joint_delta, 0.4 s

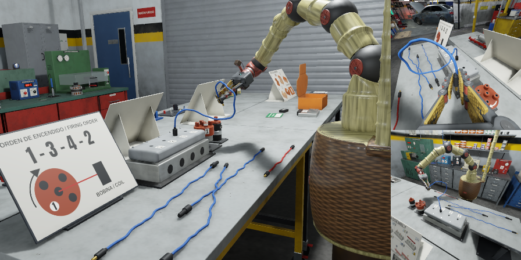R joints 40 45 20 63 56 85 48, 681 -252 263, 32 81 -49, 93 -37 0, 13. Torso joints 339. Base. Camera -94 1177 480, 53 -82 -22, -84 -54 -4

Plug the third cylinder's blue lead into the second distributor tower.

R508650521424825504433487 B500500500
